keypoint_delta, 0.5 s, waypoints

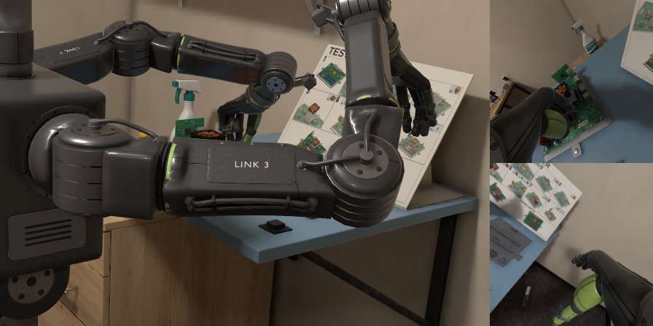R 245 260 1116, 0 100 0, 79 0 61, 96, tips 15 -12 123, 21 106 124, 4 106 125, -13 107 122, -28 104 102. L 19 409 1491, -7 99 8, 60 10 -80, 0, tips 15 -41 124, 23 -54 125, 6 -53 126, -10 -43 56, -22 -42 51. Base. Camera 1253, 2 28 96, 100 -7 0

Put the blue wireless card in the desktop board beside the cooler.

R500500500499500500499500500 L499509505502499491504501492t501483493i499507498m499510495r500500500l501501501 B500500500
